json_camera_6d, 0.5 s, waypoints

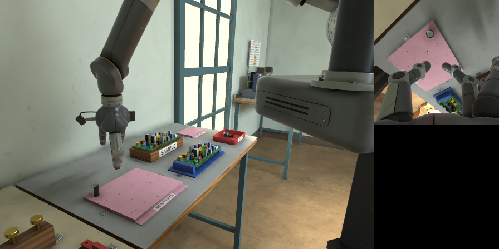R -226 107 774, -3 95 31, -37 -30 88, 26, tips 0 -26 176, 30 125 157, 0 24 178, -30 123 159. Base. Camera 419, 1 -96 -26
{"arm": {"position": [-0.226, 0.107, 0.774], "rotation": [-0.927, 0.090, -0.365, -0.375, -0.296, 0.879], "gripper": 0.026, "thumb": [0.000, -0.026, 0.176], "index": [0.030, 0.125, 0.157], "middle": [0.000, 0.024, 0.178], "ring": [-0.030, 0.123, 0.159]}, "base": [0.000, 0.000, 0.000]}

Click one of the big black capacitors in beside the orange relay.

{"arm": {"position": [-0.284, 0.158, 0.742], "rotation": [-0.967, 0.055, -0.250, -0.255, -0.305, 0.918], "gripper": 0.026, "thumb": [0.000, -0.026, 0.176], "index": [0.030, 0.125, 0.157], "middle": [0.000, 0.024, 0.178], "ring": [-0.030, 0.127, 0.156]}, "base": [0.001, 0.000, 0.000]}
